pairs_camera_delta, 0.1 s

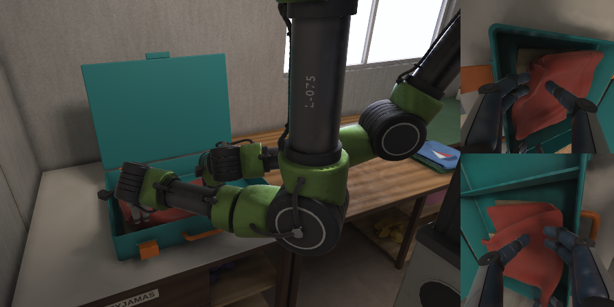R -63 115 886, -14 65 75, 36 74 -57, 21, tips 0 -20 146, 12 18 147, -12 18 147. L -244 151 820, -14 65 75, -35 -74 57, 24, tips 0 21 145, 12 -19 147, -12 -20 147. Base. Camera 620, -1 -89 -46

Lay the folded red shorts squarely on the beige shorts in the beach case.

R: position x=+1 y=-2 z=-3 rotation rx=-1.5 ry=+0.3 rz=-0.5 grip=+8 thumb thumb_x=+0 thumb_y=-4 thumb_z=+0 index index_x=+0 index_y=+5 index_z=+0 middle middle_x=+0 middle_y=+5 middle_z=+0 | L: position x=+1 y=-1 z=-2 rotation rx=-1.5 ry=+0.3 rz=-0.6 grip=+8 thumb thumb_x=+0 thumb_y=+4 thumb_z=+0 index index_x=+0 index_y=-4 index_z=+0 middle middle_x=+0 middle_y=-4 middle_z=+0 | base forward=+0 left=+0 turn_left=+0.0
